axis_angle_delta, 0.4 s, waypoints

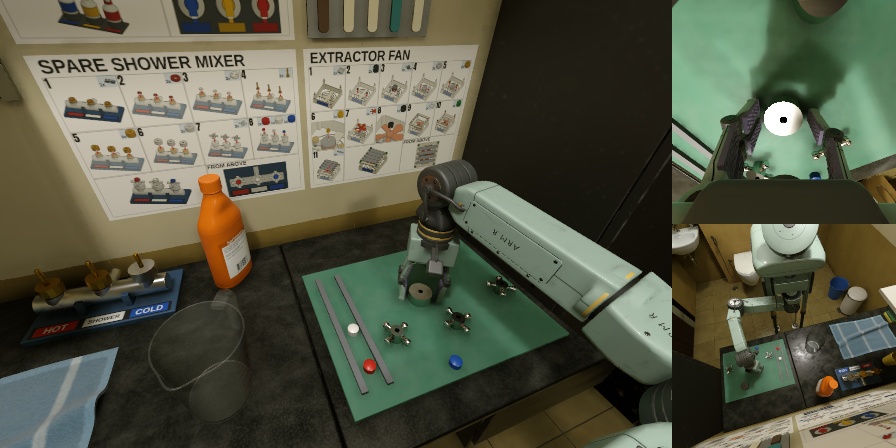R 611 -291 33, 0 0 -100, -45 -89 0, 61. Base. Head -13 34. Camera 242 -21 489, 80 -19 -57, -23 -97 0

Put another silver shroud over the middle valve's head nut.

position: 0.0 0.0 -0.5; rotation: -0.56 -0.78 -0.29 0.1
head: 0.1 0.0
